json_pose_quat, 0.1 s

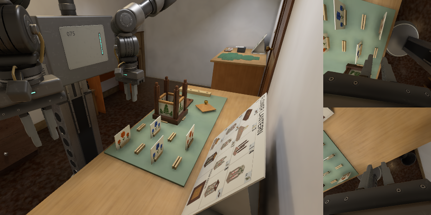R 490 -391 1086, 0 0 -100, -18 -98 0, 22. L 385 -10 1006, -1 0 -100, -100 -8 1, 22. Base. Camera 866 -509 1312, -49 74 -46, 84 55 -1
{"right": {"position": [0.490, -0.391, 1.086], "rotation": [0.001, -0.996, 0.090, -0.001], "gripper": 0.022}, "left": {"position": [0.385, -0.010, 1.006], "rotation": [0.002, 0.737, -0.676, -0.004], "gripper": 0.022}, "base": [0.000, 0.000, 0.000]}

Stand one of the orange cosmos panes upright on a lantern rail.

{"right": {"position": [0.490, -0.390, 1.086]}, "left": {"position": [0.387, -0.056, 0.968], "rotation": [0.001, 0.737, -0.676, 0.000]}}
